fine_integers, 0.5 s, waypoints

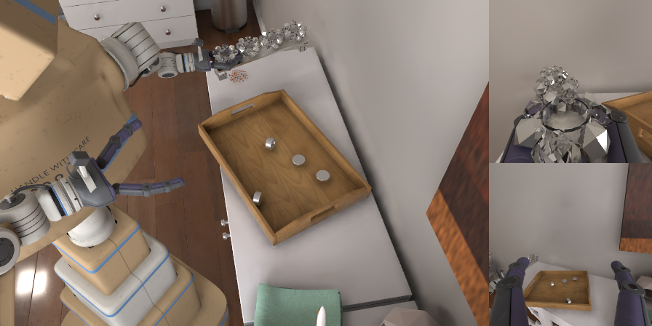R 300 67 460, 30 95 -7, 94 -31 -14, 126, tips 0 -74 146, 0 74 147. L -9 693 122, 71 71 -1, 71 -71 2, 5, tips 0 9 141, 0 -13 140. Camera 763 -240 1079, -40 48 -78, 80 59 -5
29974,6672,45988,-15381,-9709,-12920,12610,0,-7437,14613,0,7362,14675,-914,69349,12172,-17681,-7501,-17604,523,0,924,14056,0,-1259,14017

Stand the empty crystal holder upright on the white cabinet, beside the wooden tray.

29959,6641,46004,-15366,-9704,-12930,12610,0,-7436,14613,0,7360,14675,1164,67839,10693,-18003,-6227,-18356,14,0,-1476,12556,0,-138,13945
